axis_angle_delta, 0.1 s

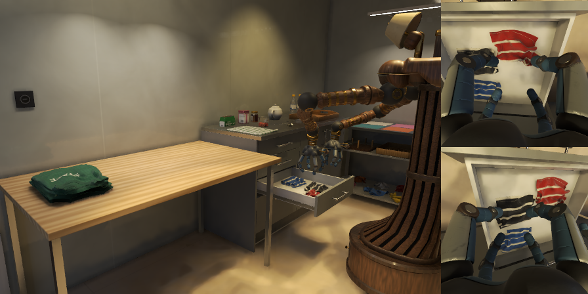R 546 -85 677, 0 31 -95, 71 67 22, 74, tips 0 -47 178, 47 0 178, 0 46 178, -46 0 178. L 546 191 688, 0 -7 -100, -71 70 -5, 99, tips 0 60 179, 59 0 179, 0 -59 179, -59 0 179. Base. Camera -448 2118 1319, 68 -70 -22, -72 -70 0

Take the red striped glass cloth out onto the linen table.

right position: -0.6 2.4 -0.9; rotation: -0.99 -0.12 0.00 2.6; gripper: 7.0; thumb: 0.0 0.3 0.0; index: -0.2 0.0 0.0; middle: 0.0 -0.4 -0.1; ring: 0.4 0.0 -0.1
left position: -0.1 2.5 0.0; rotation: -1.00 0.02 0.02 2.9; gripper: 8.5; thumb: 0.0 -1.1 0.0; index: -0.7 0.0 0.0; middle: 0.0 0.6 0.0; ring: 0.6 0.0 0.0
base: 0.0 0.0 0.0
